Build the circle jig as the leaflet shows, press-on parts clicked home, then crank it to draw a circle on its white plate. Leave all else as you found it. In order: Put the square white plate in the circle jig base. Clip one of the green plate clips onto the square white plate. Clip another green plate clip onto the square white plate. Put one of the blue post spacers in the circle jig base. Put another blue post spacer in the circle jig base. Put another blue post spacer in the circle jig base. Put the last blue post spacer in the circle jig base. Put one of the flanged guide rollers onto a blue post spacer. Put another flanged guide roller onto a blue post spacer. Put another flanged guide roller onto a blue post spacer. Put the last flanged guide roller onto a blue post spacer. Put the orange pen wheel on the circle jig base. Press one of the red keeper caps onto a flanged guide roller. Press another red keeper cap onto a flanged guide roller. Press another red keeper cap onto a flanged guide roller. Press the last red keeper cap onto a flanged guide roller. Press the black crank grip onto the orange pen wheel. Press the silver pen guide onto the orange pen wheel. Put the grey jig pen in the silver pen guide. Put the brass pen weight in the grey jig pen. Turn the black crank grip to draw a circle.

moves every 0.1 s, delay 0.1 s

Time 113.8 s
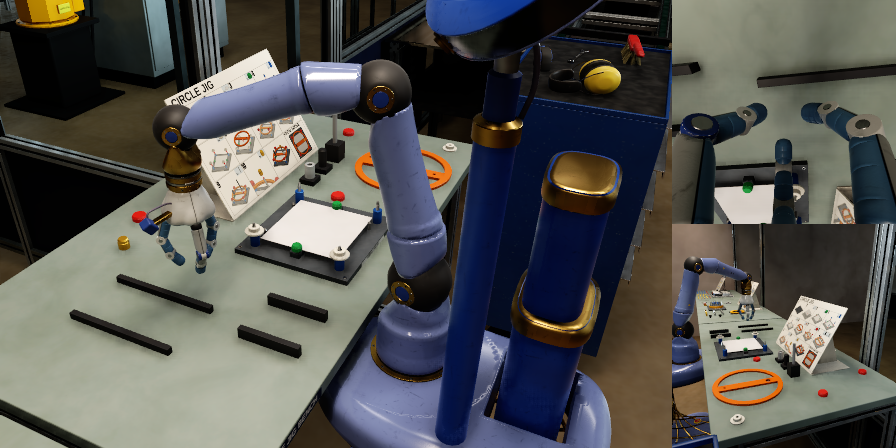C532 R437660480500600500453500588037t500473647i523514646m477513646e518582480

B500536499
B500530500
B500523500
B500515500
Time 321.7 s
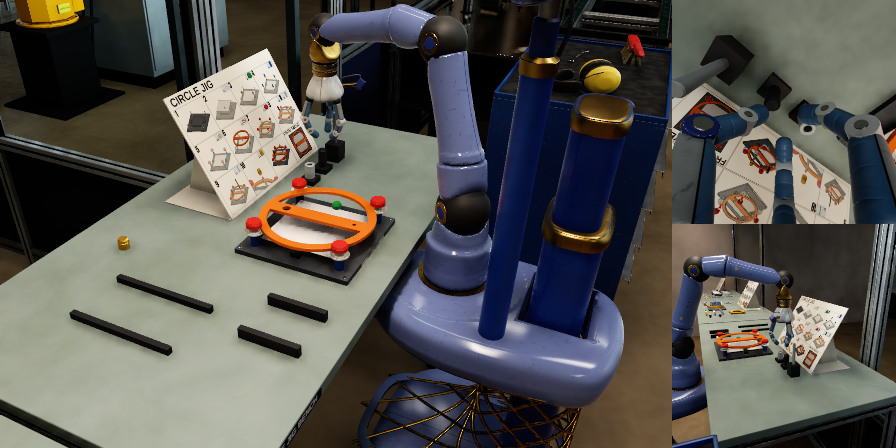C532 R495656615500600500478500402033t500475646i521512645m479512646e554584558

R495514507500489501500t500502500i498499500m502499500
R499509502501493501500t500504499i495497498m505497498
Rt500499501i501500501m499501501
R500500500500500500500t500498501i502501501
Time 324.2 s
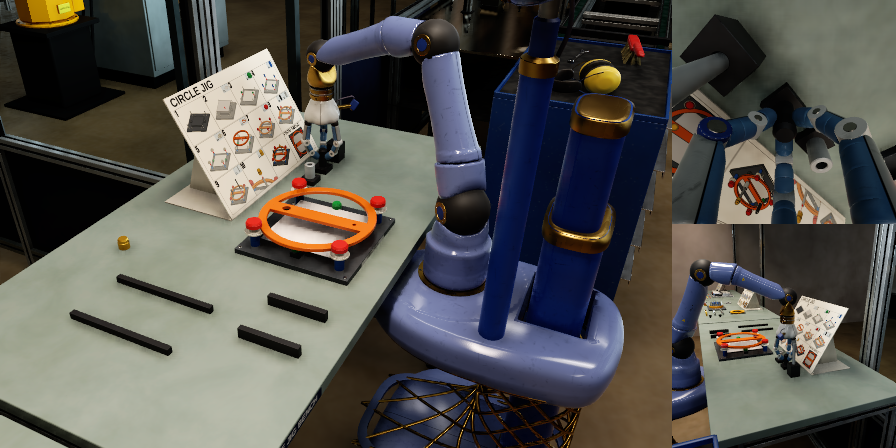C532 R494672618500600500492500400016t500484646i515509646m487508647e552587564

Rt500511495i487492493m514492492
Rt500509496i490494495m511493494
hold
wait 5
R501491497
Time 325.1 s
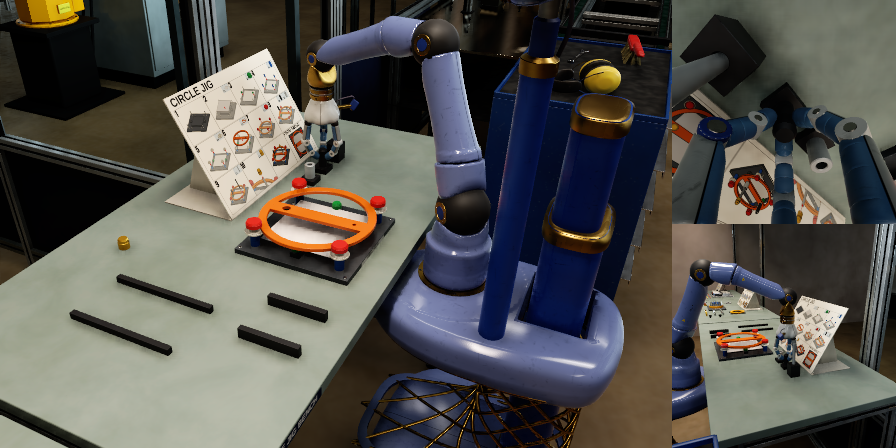C532 R494672618500600500492500400017t500484646i515509646m487508647e552587564

R501482492
R503481480
R505484468
R506484459500501500500i489493494m512493494
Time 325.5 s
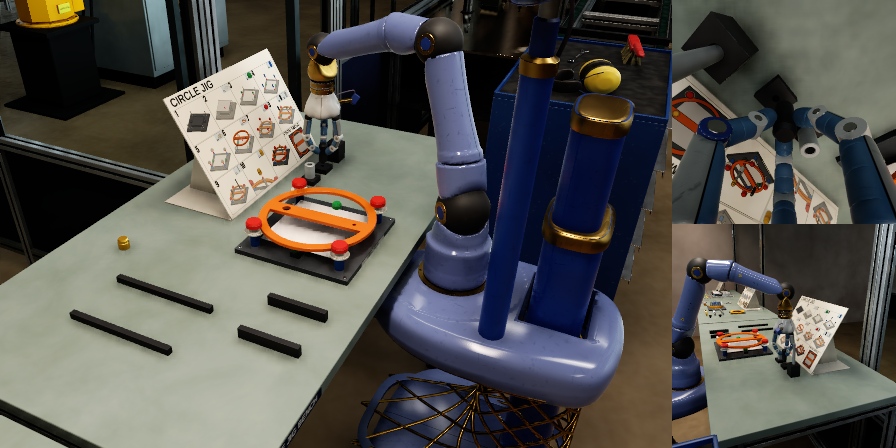C532 R495666613500600501492501400017t500484646i515509646m487508647e553585559

R506482454t500511495i487492493m514492493
R506481452t500512494i485491492m515491491
R507481452499501499500t500513494i485490491m516491490
R507482452
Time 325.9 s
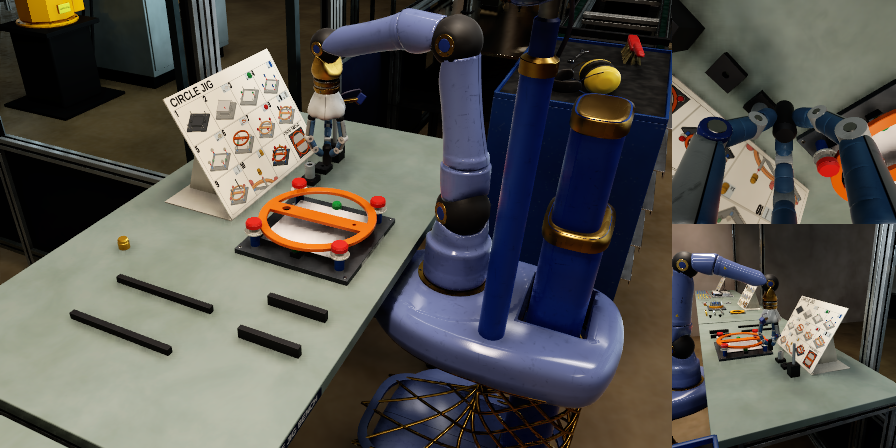C532 R497659594499600502492501400016t500484646i515509646m487508647e559580542

R507483451
R508487450499501500500
R509492450
R511497450e517506461
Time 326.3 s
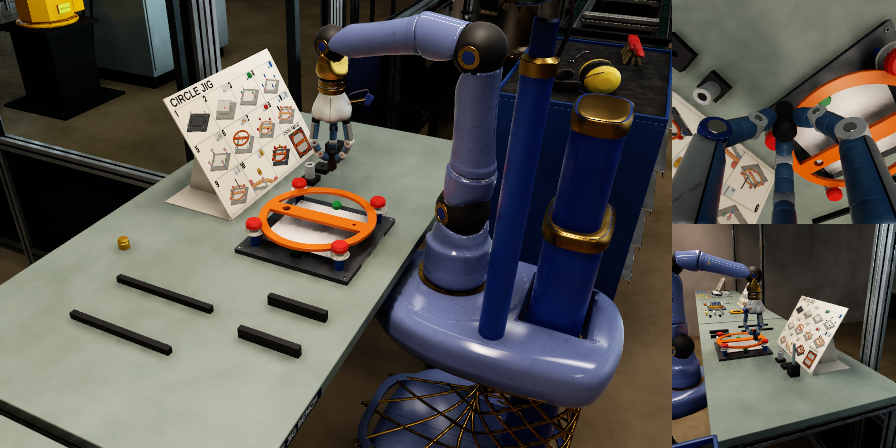C532 R500652572499600501490501401016t500484646i515508646m487508646e566579524

R512503450e519508463
R513508450499501499500e524508474
R514510451e529507486
R513510455e528506491
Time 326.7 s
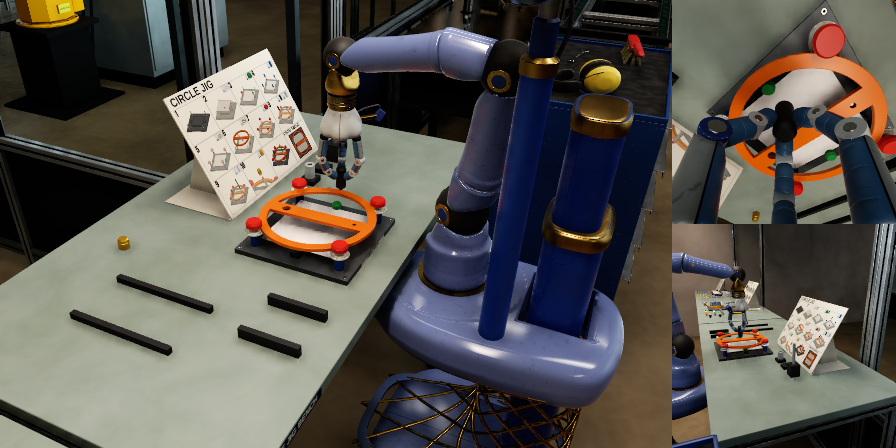C532 R505653550500600502489502401016t500484646i515508646m487508646e576583508

R512509460e525506496
R509508467
R507506475499501500500
R504503486
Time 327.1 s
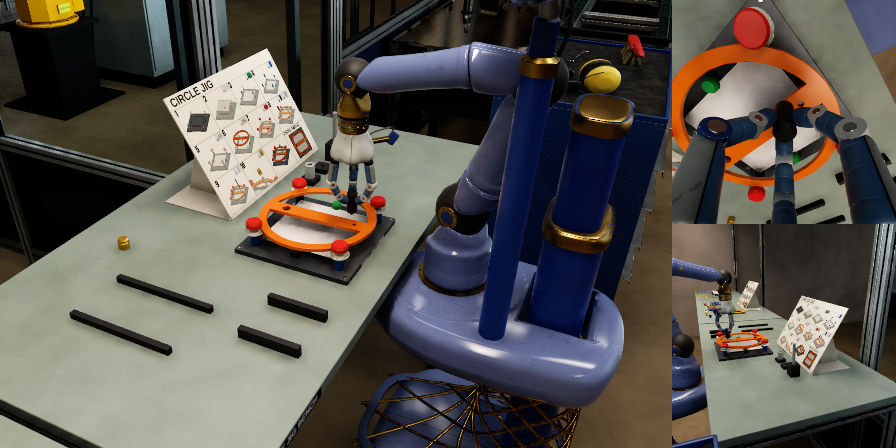C532 R510657532500600502489502401016t500484646i515508646m487508646e587586505

hold
R500500500t500511495i487492493m512492493
R500500500499500499500t500509496i489494495m510493495
hold
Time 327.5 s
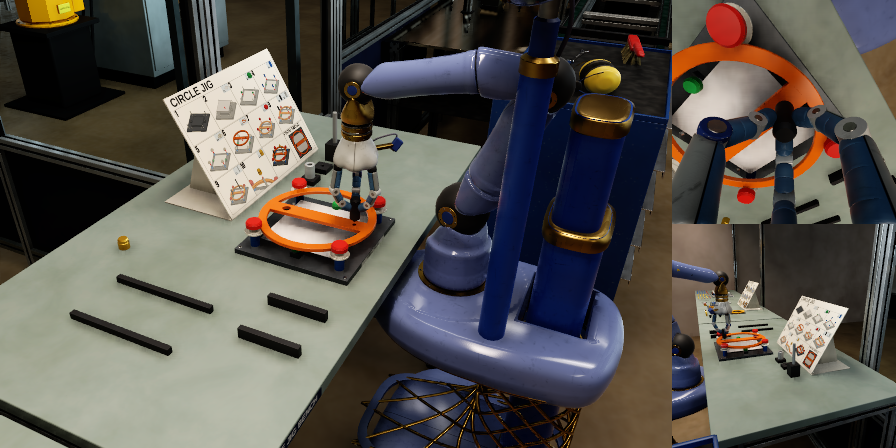C532 R511658529499600501488501401016t500484646i515508646m487508646e589586503

Ri489493494
Rm511493494
R499502500
R499503500
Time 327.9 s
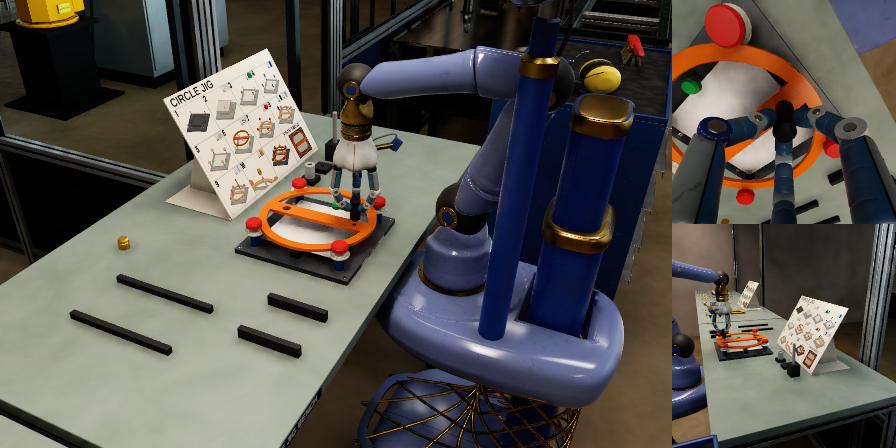C532 R511658529500600500488500401017t500484646i515509646m486508647e588586504

R500504500
R500504500
R500504500
R500504500
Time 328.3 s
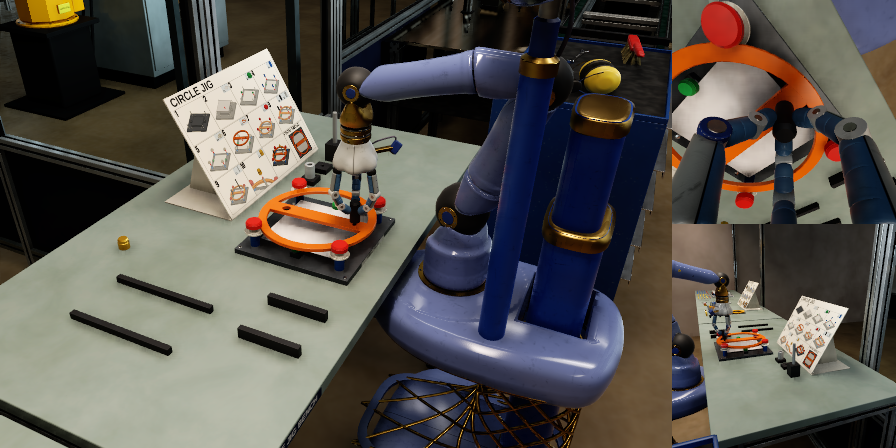C532 R511660529500600500488500401017t500484646i515509646m486508647e588586504

hold
R500501500
hold
hold
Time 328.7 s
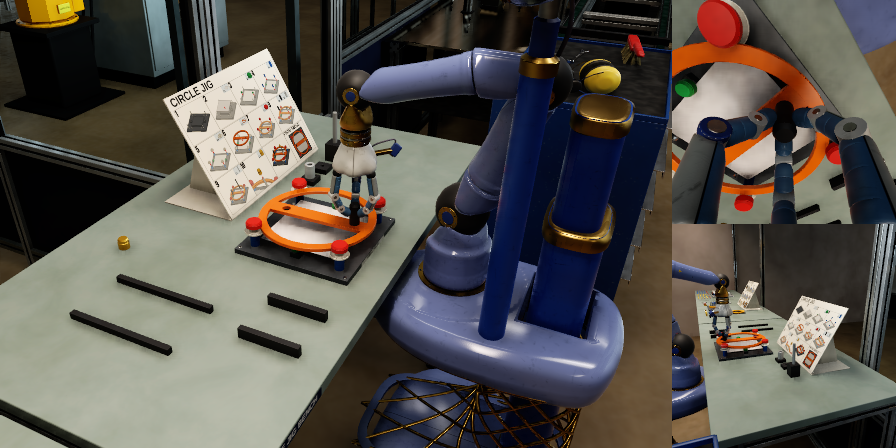C532 R511661529500600500488500401017t500484646i515509646m486508647e588586504

R500501500t500511495i488491493m513492493
R500503500t500512494i486491492m515492492
R500505501
R500505501i486491492
R500504500t500513493i484489490m517490490
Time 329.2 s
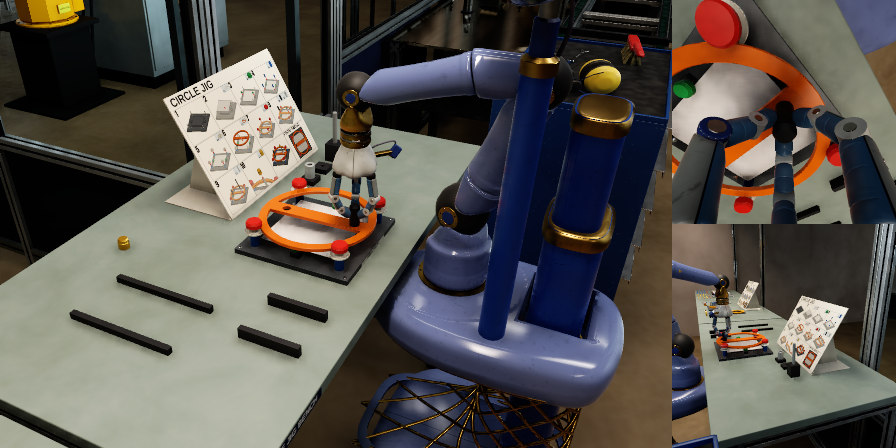C532 R511662529500600500488500401016t500484646i515509646m487508647e588586505

Rt500515493i482488489m518489489
Rt500517491i480487487m520488486
Rm520488487
Rt500516492i481488488m519488488
R500501500t500515493i482488489m518489489
R500499500t500514493i483489490m517490490
Ri484489490
R500499501t500512494i487491492m514492492
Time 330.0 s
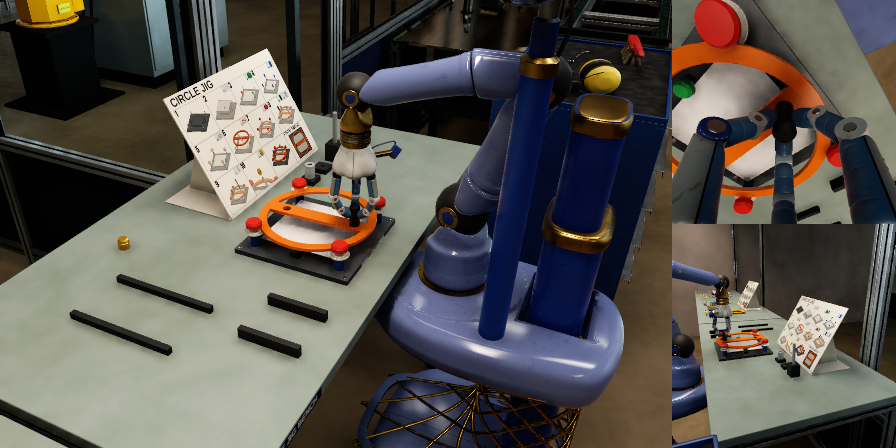C532 R511662529500600500488500401016t500484646i514508646m487507646e588586505

Rt500509496i490492494m511494494
R500499500
hold
hold
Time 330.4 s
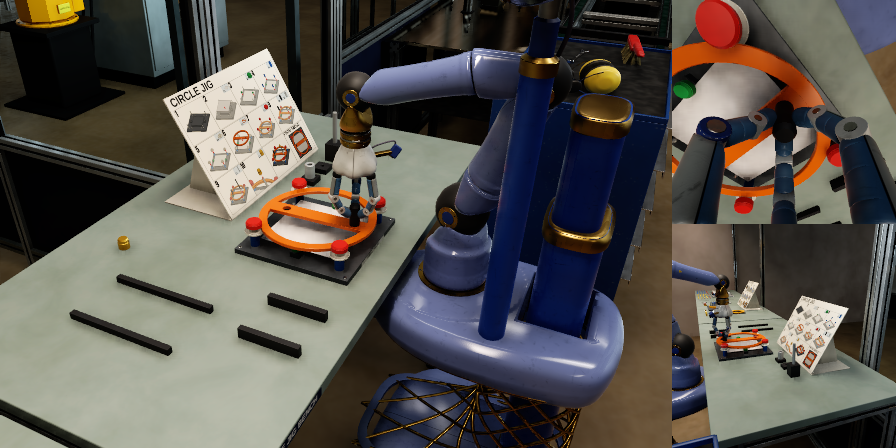C532 R511662529500600500488500401017t500484646i515508646m487508646e588586505

hold
hold
R500500500
R500501500
Ri489493495m510493495
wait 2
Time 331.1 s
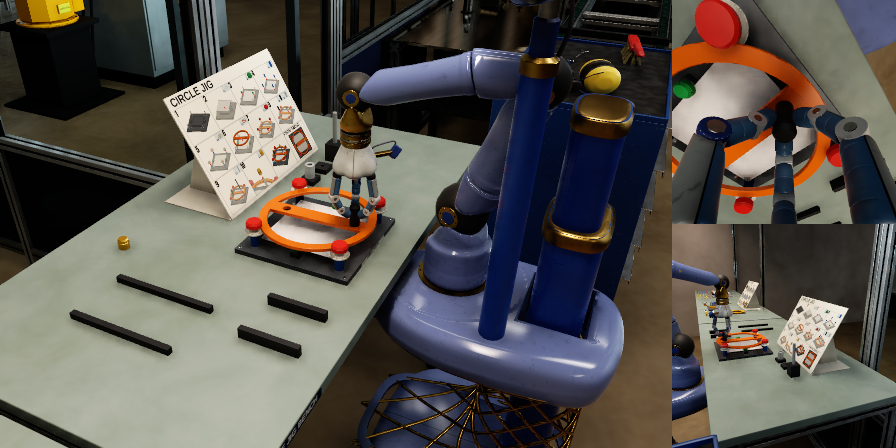C532 R511662529500600500488500401017t500484646i515508646m487508646e588586505

Rt500505498i495496497m505497497
Rt500499500i500500499m501500500
Ri501500500m499500500
Rt500498500i501501500m499501500
Rt500498500i502501500m498501500
Rt500498500i502501500m498501500
Rt500498500i502501500
Ri501500500m497502500
R499491503t500495500i504502500m495503500
R498476507t500495500m494504500
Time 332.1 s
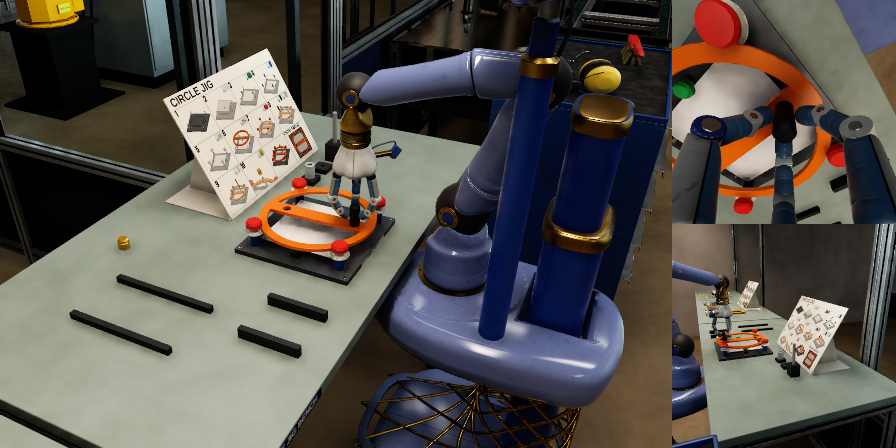C532 R511662529500600500488500401025t500479647i518510646m483509647e588586505

R495475519i504502500
R490487536
R486497548t500499500e474489519
R485500551
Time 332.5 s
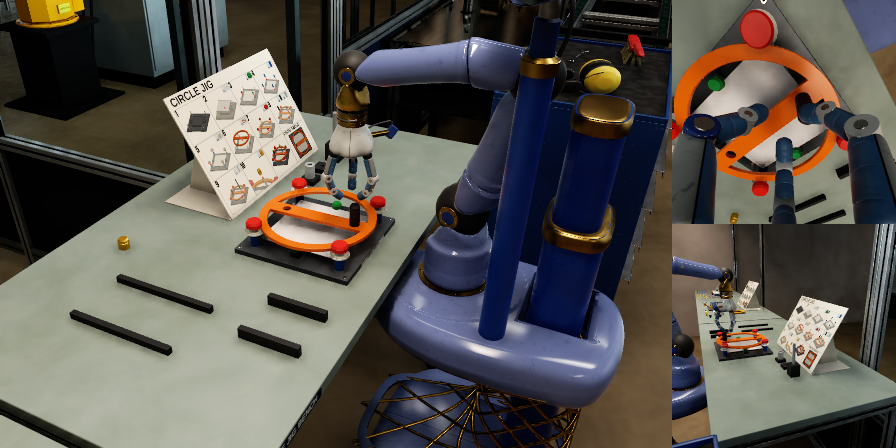C532 R509654538500600500488500401035t500475647i522512646m478513647e584584508

R485501551501499500500
R485502552
R484505551501500501500
R482507549
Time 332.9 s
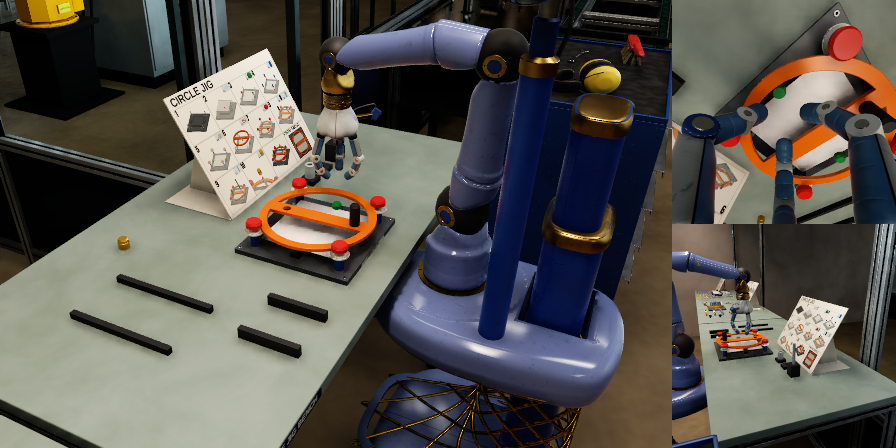C532 R502654560501600500489500401036t500474647i523512646m477513647e572580521

R481509548
R480511549501499501500
R480513547
R481513545
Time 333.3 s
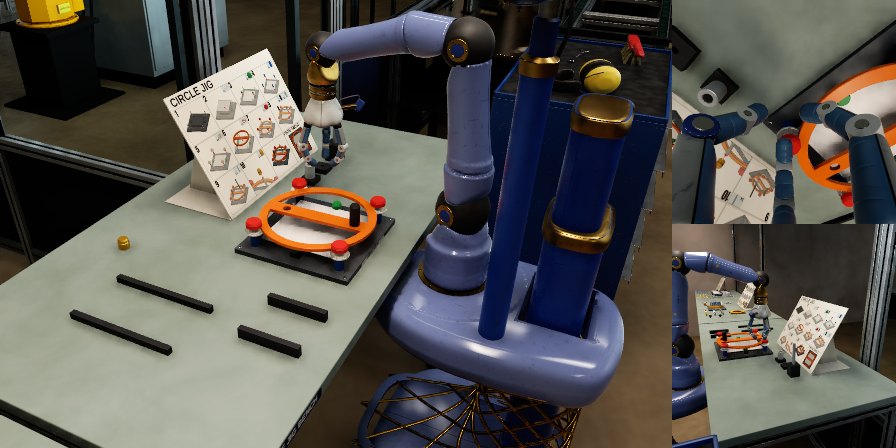C532 R494658582500600499489499401036t500474647i523512646m477513647e560579537

R482512541
R485510534
R490507523
R495503510
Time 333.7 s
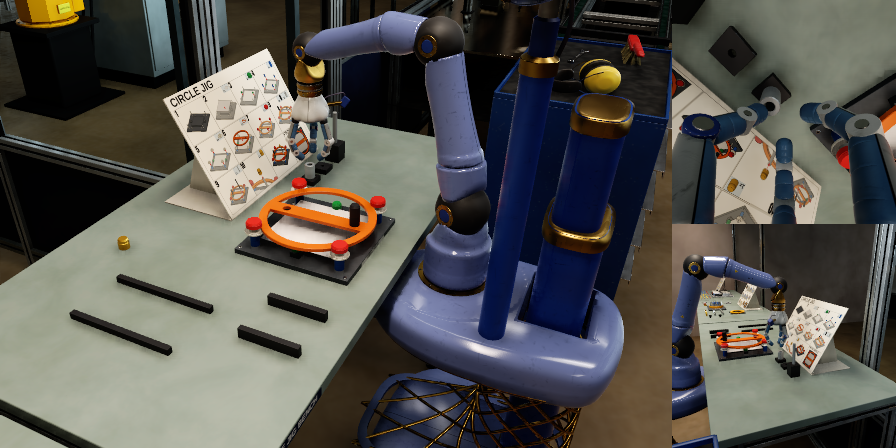C532 R487663600500600499490499401036t500474647i523512646m477513647e550583552

R499500502
hold
hold
R501511499
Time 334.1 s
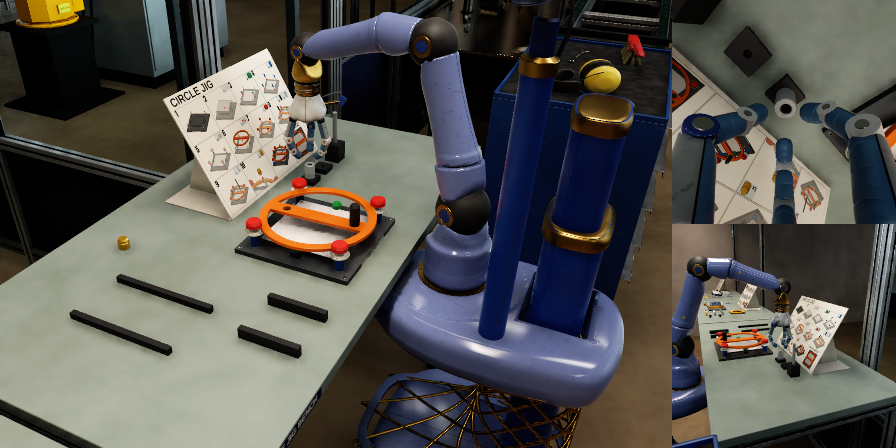C532 R486664602500600500490500401036t500474647i523512646m477513647e549584554

R501523499
R501525499
R501520499
R501511500
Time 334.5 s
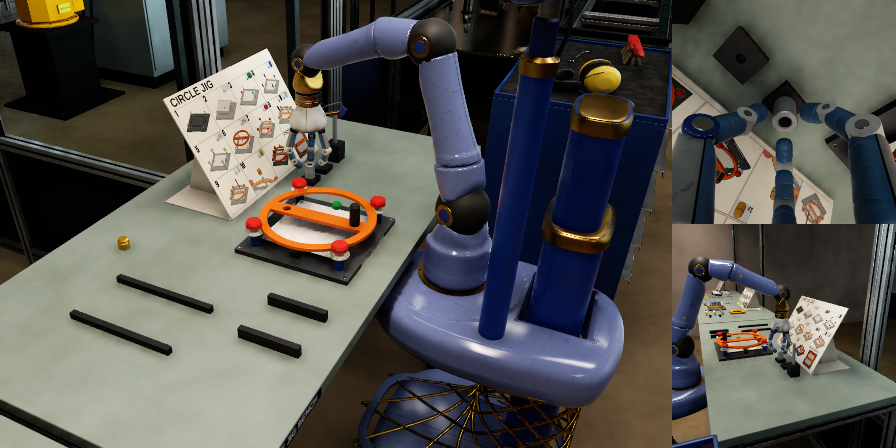C532 R486671602500600500490500401036t500474647i523512646m477513647e548585555

R500504500
hold
Rt500503500i498500501m503498500
Rt500505500i496498501m505497500
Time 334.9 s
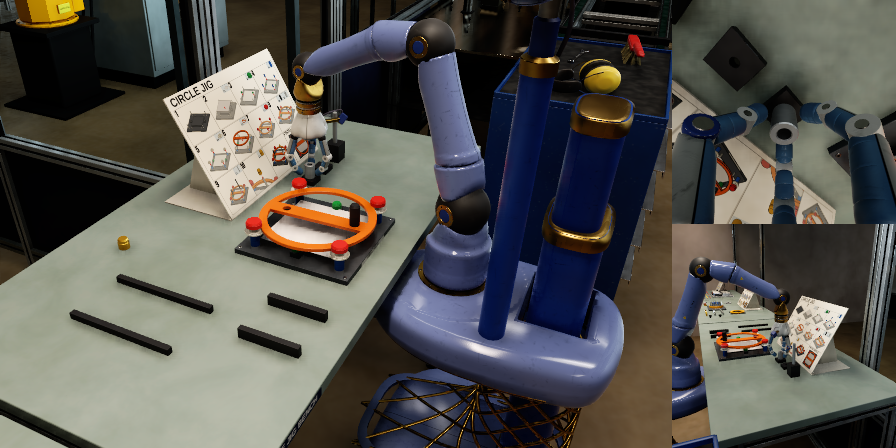C532 R486674602500600500490500401036t500474647i523512646m477513647e548585556

Rt500505500i496498500
Rt500505500i495497500m505497500
Rt500505500i495497500m505497500
Rt500505500i495497500m505497500
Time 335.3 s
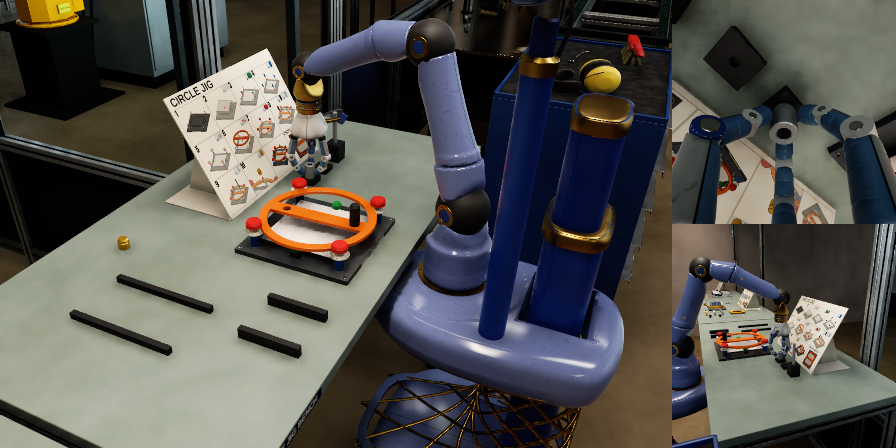C532 R486674602500600500490500401026t500479647i519511647m482511647e548585556

Rt500500499i497499500m501499500
Rt500505497i493496496m507496496
Rt500510495i487493493m513492492
Rt500514494i483490490m518490490
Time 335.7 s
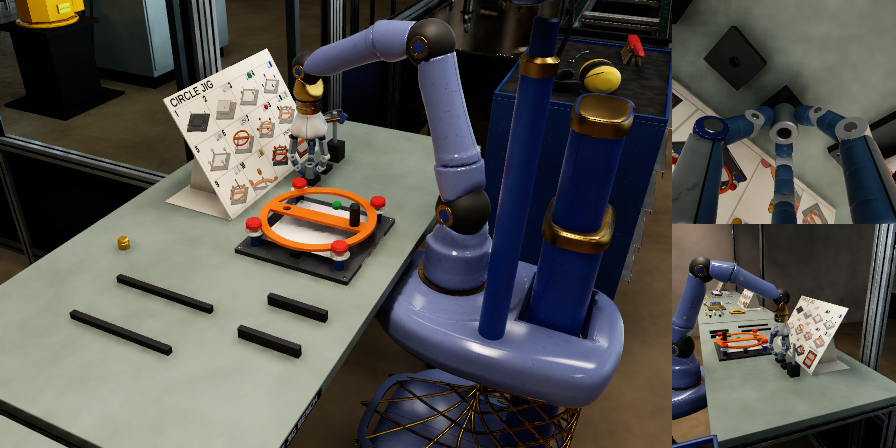C532 R486674602500600500490500401022t500481647i517510647m484509647e548585556

hold
Rm516490491
hold
hold
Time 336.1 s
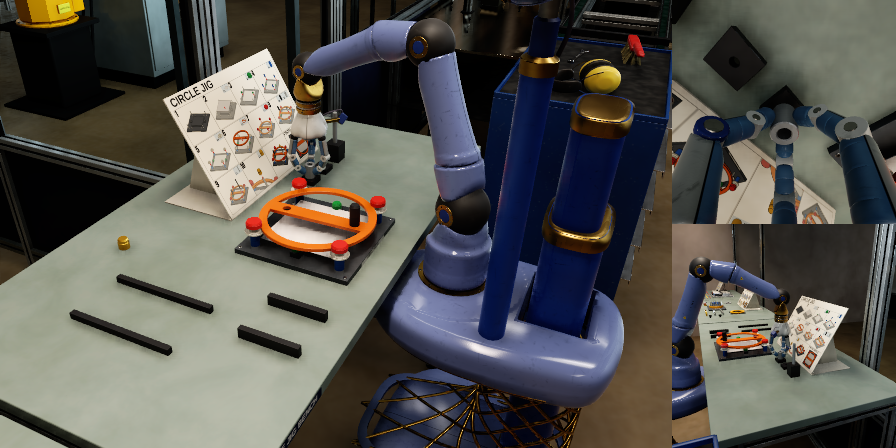C532 R486674602500600500490500401020t500482646i516509647m485509646e548585556

R500491499
R499482495
R497479486
R496478477
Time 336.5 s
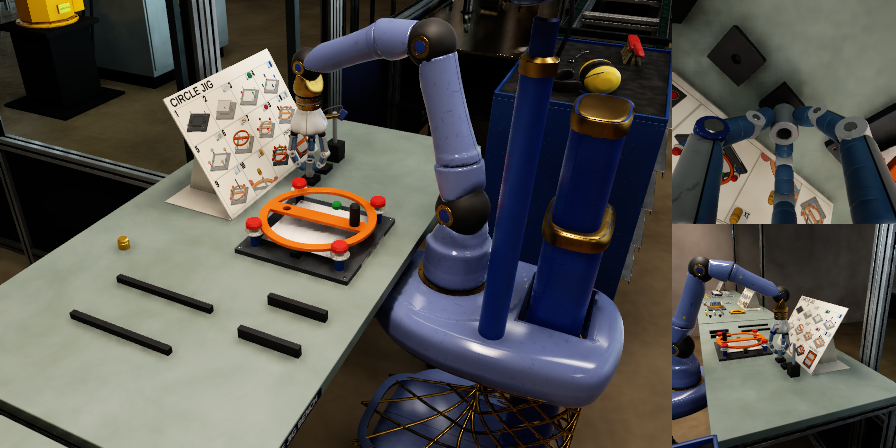C532 R486671601499600500490500401020t500482646i516509647m485509646e549584554

R495475470500501500500
R493473464
R492474461
R492476460500501499500
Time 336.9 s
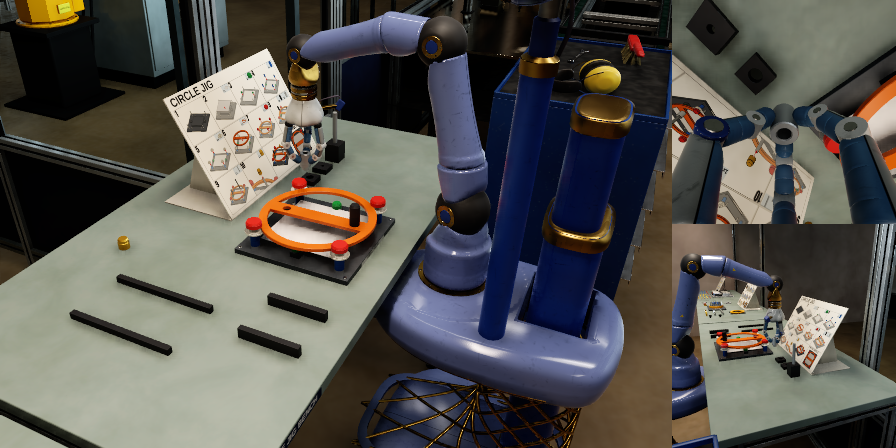C532 R484660588499600501489501401020t500482646i516509647m485509646e552582546

R492484457
R492493455499501500500
R492503455499501500500
R492510456499501500500
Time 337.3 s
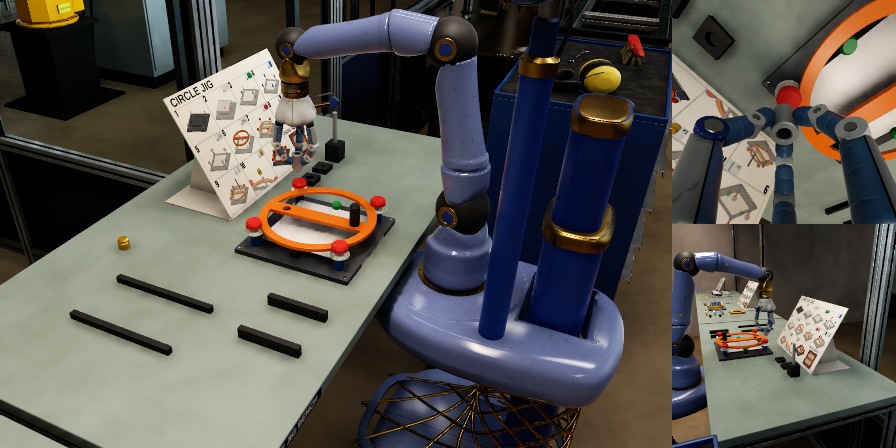C532 R480653572500600502488501401020t500482646i516509647m485509646e555580539

R492513460499501500500
R493513465
R495512472499501500500
R496509478
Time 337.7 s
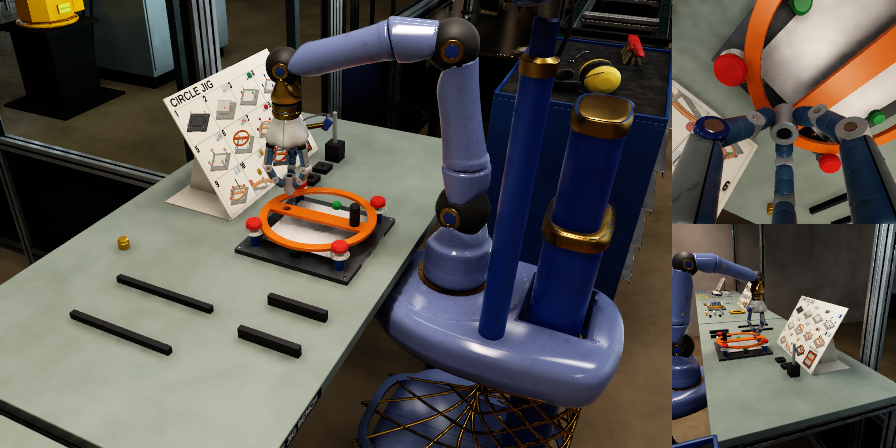C532 R476658552500600501486501401020t500482646i516509647m485509646e555580536

R498505489
R499501497
hold
hold
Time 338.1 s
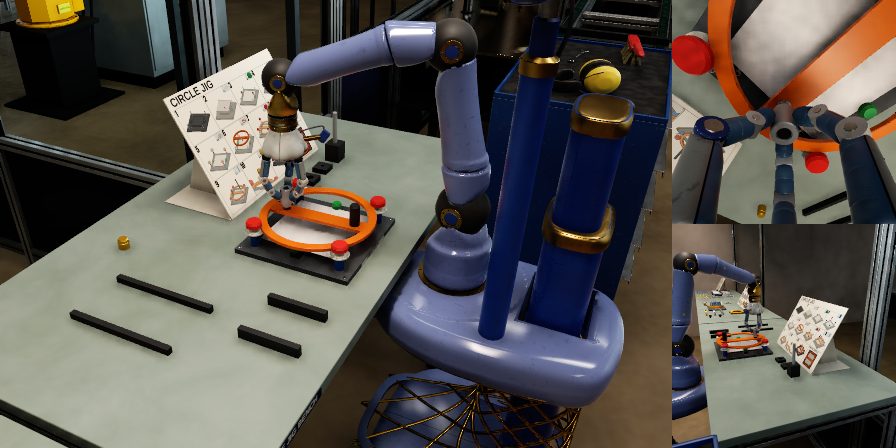C532 R475661546500600500485500401020t500482646i516509647m485509646e554580536

R500501500
R500503500
R500504500
R500504500
R500504500
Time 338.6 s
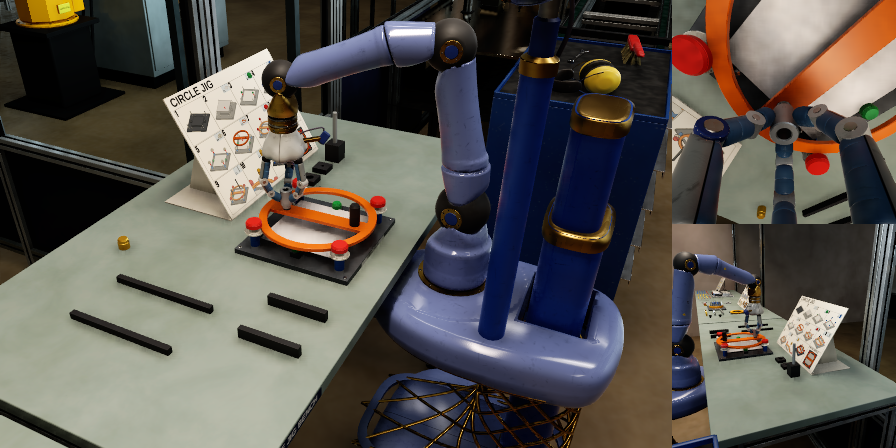C532 R475662546499600500485500401020t500482646i516509647m485509646e554580536

R500504500
R500503500m515489491
hold
hold
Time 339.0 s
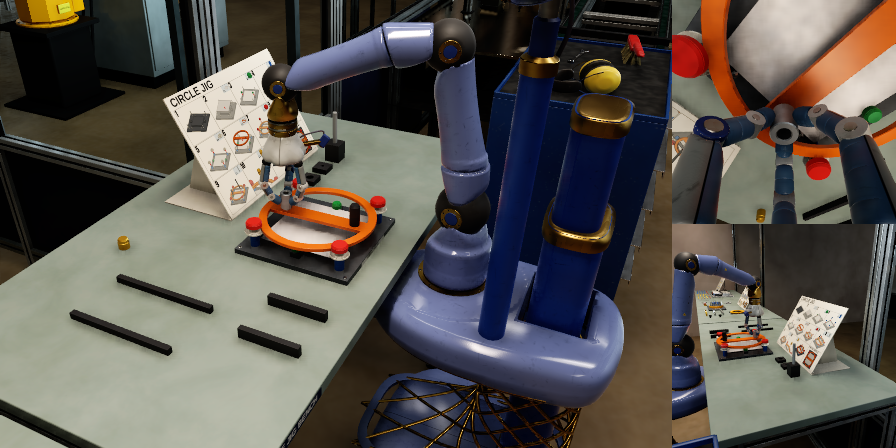C532 R475664546500600500485500401020t500482646i516509646m485509646e553580537

R500501501t500515493i481490489m518488489
R500503501t500516492i479489487m520487487
R500504500t500517492
R500505500
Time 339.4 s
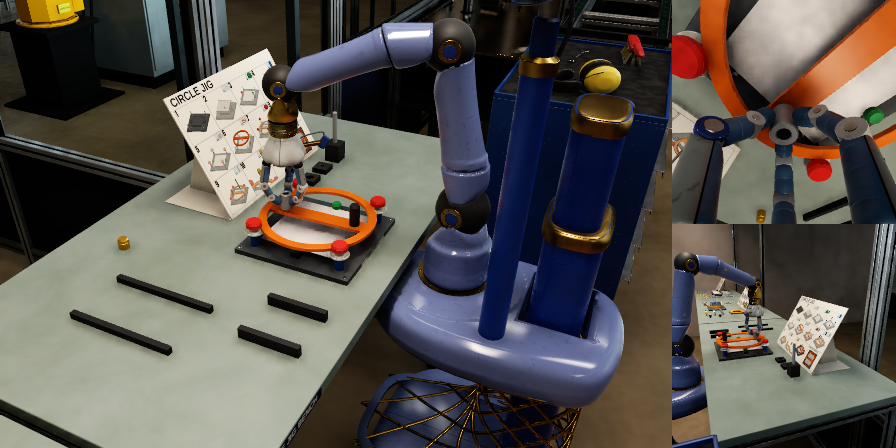C532 R475664546499600500485500401019t500482646i515509646m485508646e553580537

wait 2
R500502500
R500500500t500515493i481489489m518488489
R500499500t500514493i482490490m517489490
Ri483490490
Rt500513494m516489491
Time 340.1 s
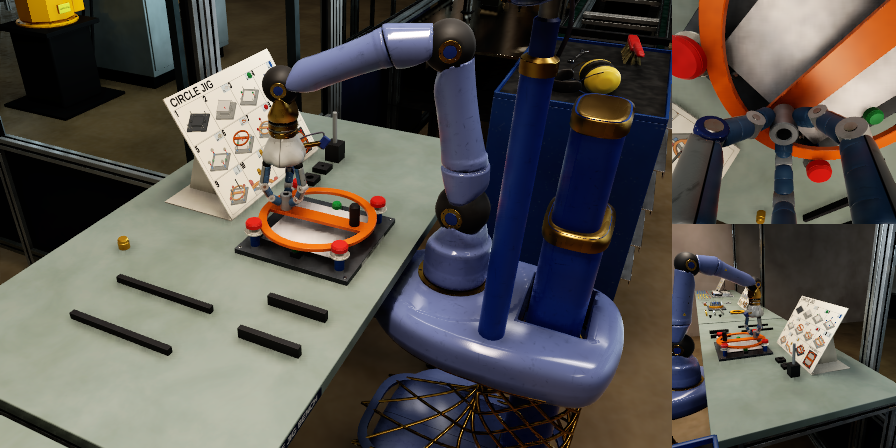C532 R475664546499600500485500401019t500482646i516509646m485508646e553580537

Ri484490491
Ri484491491m516490491
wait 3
R500501500
hold
hold
Rt500510496i488493494m512492494
Rt500503499i496497498m504497498
Rt500499500i501500500m499500500
Rt500499500i501501500m499501500
Rt500498500i501501500m499501500
Rt500498500i502501500m498501500
Rt500497500i502501500m497501500
Rm498501500
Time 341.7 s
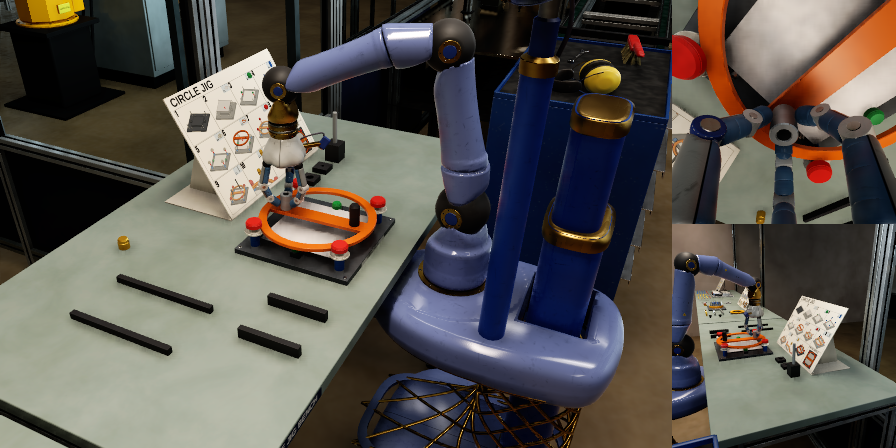C532 R475665546500600500485500401026t500478647i518510647m482510647e553580537

Rm498501500
Ri501501500m499501500
R500497501t500501500i499500500m501500500
R502483505t500504499i495497498m506497498
R504470513t500502500i499499500m502499500
R508472528t500503499i496497498m505497498
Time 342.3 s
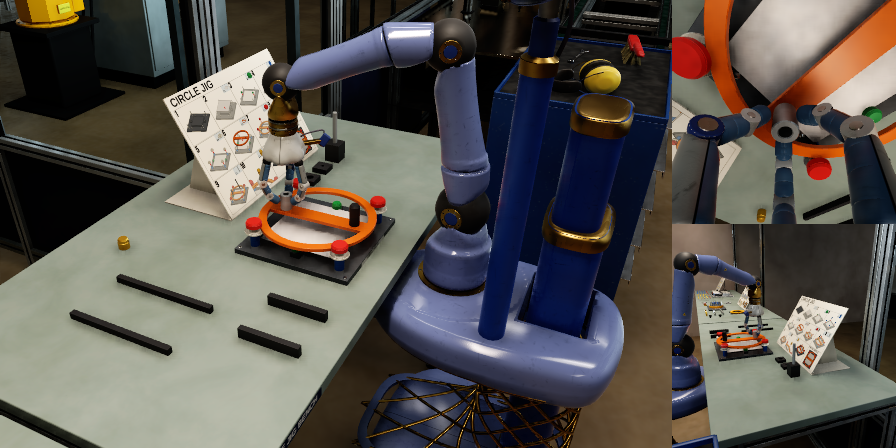C532 R475661547499600500485500401027t500478647i519511646m481511647e554580536

R512479543t500499501i501501501m499501501
R514482549
R514482549501499500500
R514483549
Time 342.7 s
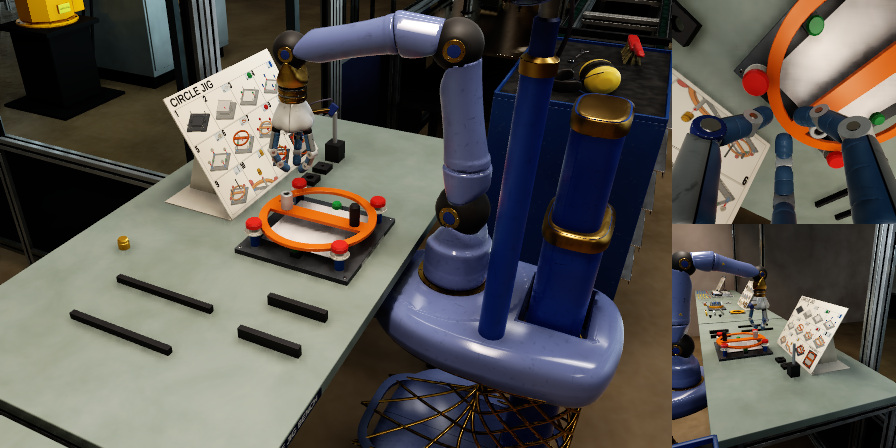C532 R480651563499600500485500401024t500479647i517510646m483510646e557580536

R515484550
R515487551m499500500
R515490552
R515494552500499499500
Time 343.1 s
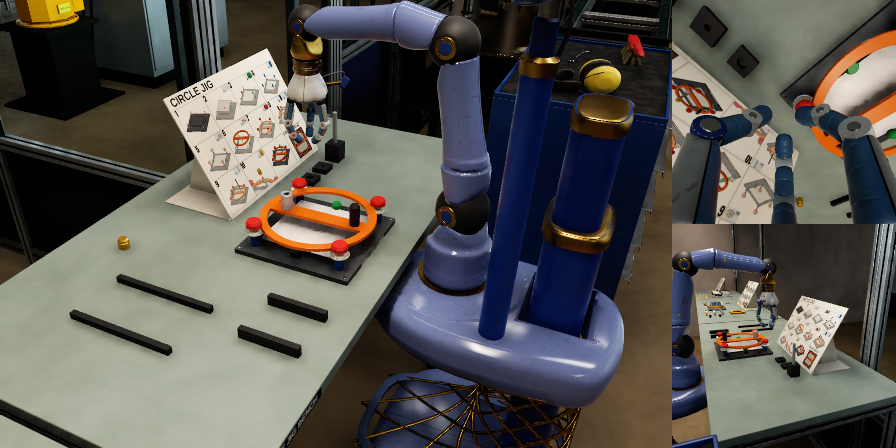C532 R487644585499600500486500401026t500479647i518510647m482510647e556580541

R515498553
R515501553
R514502551e495509528
R514503550
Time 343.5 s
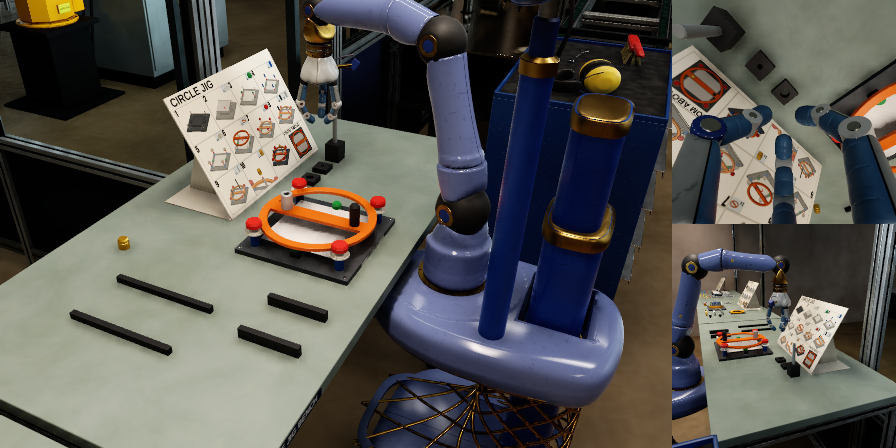C532 R494642609500600500487500401026t500479647i518510647m482510647e552583552

R514503548
R512503541
R509502533
R505501519
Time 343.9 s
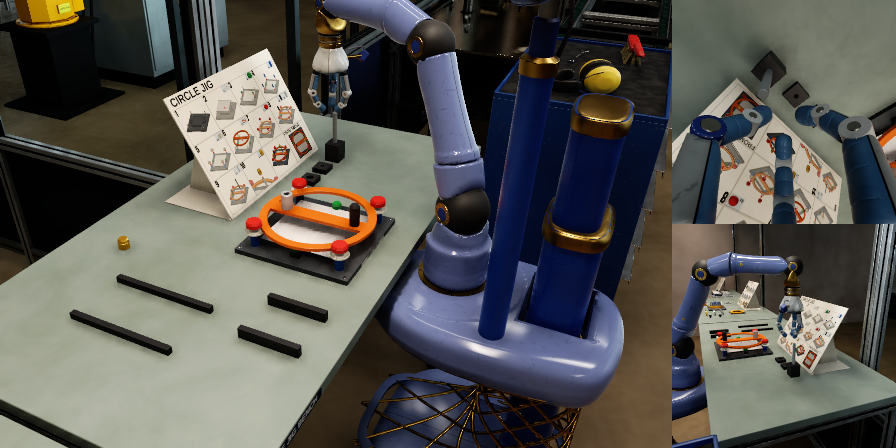C532 R500643629500600500487500401026t500479647i518510647m482510647e549588565

R502501506
hold
hold
R501511500
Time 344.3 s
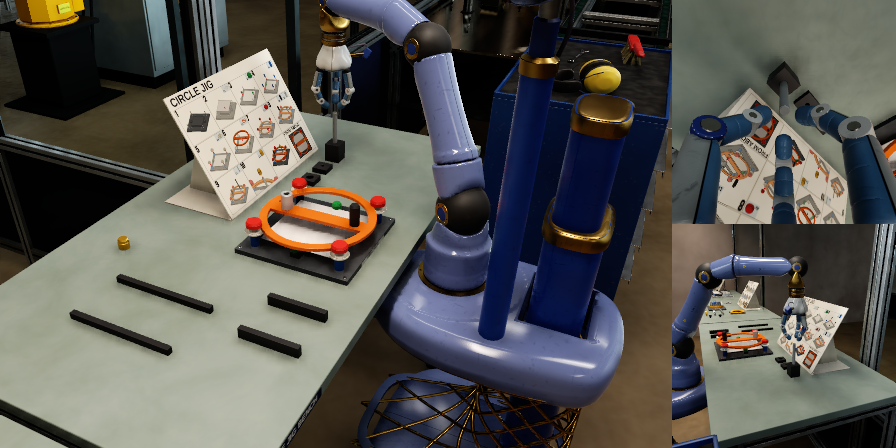C532 R502644634500600500487500401026t500479647i518510647m482510647e548590568

R502522500
R502524500
R501520500501499501500
R500512500
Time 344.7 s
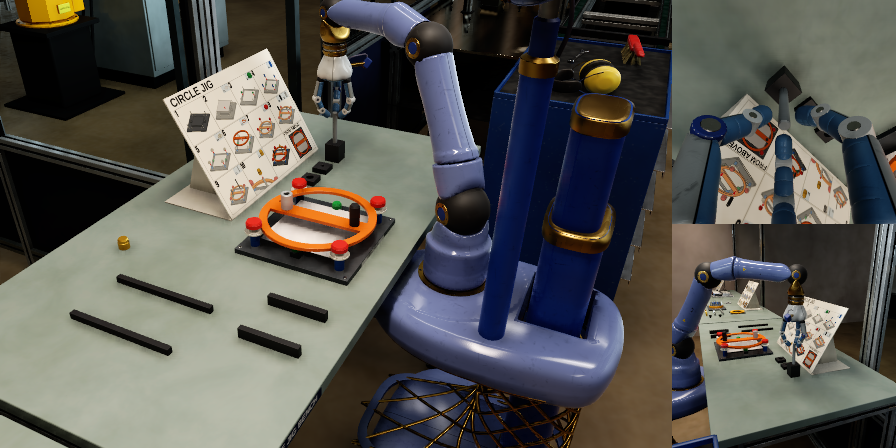C532 R502651634500600500487500401026t500479647i518510647m482510647e549590568

R500504500500500500500
hold
Rt500504500i497498500m503498500
Rt500506500i495497500m505497500
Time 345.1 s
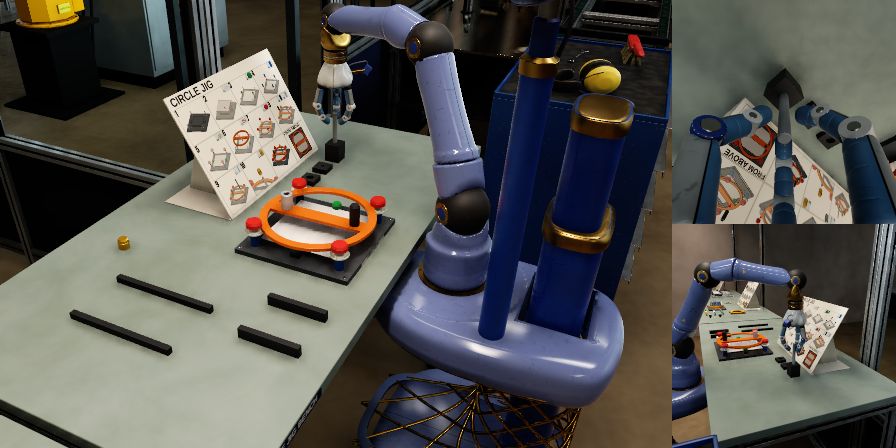C532 R502655634500600501488501401026t500479647i518510647m482510647e549589568

Rt500506500m505497500
Rt500506500i495497500m506497500
Rt500506500i495497500m506497500
Rt500506500i495497500m506497500
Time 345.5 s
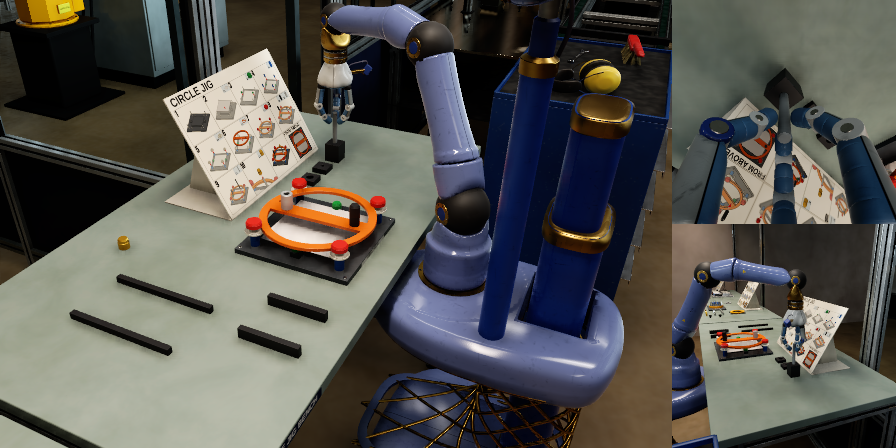C532 R502654634500600501488501401014t500485647i513508647m486507647e549589568

Rt500504499i495497499m504498499
Rt500505497i493496496m507496496
Rt500510494i487493492m513492491
Rt500514492i483490488m518490488
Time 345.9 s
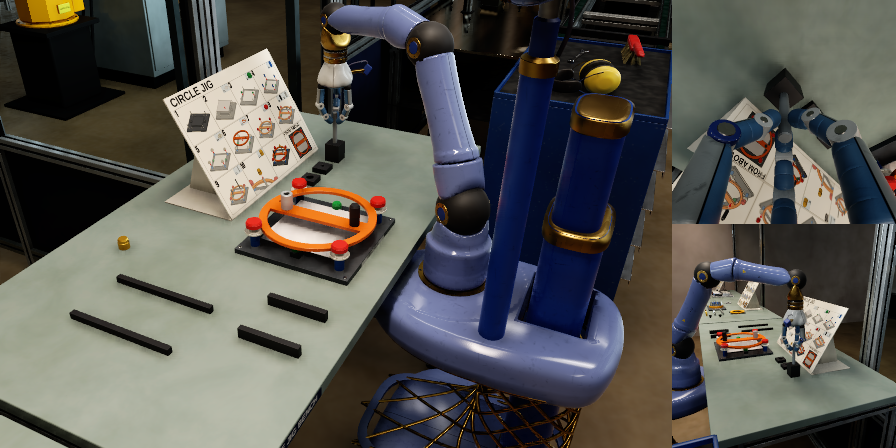C532 R502654634500600501488501401009t500488648i511506648m489506648e549589568

hold
hold
R500489500i484491490
R500479499
